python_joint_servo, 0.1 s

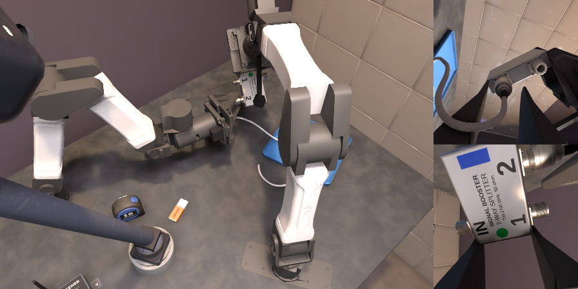R joints 26 11 83 43 88 -4, 467 -102 199, 60 33 -73, -50 87 -2, 59. L joints 58 21 134 -66 102 -82, 393 -87 150, 69 -72 2, 9 11 99, 42. Camera -240 -221 783, 60 17 -78, 28 -96 0
right.servo_j([0.447, 0.188, 1.451, 0.752, 1.534, -0.068])
right.gripper.move(0.059)
left.servo_j([1.014, 0.374, 2.340, -1.159, 1.782, -1.431])
left.gripper.move(0.042)

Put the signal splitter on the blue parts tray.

right.gripper.move(0.049)
left.servo_j([1.012, 0.351, 2.340, -1.123, 1.771, -1.345])
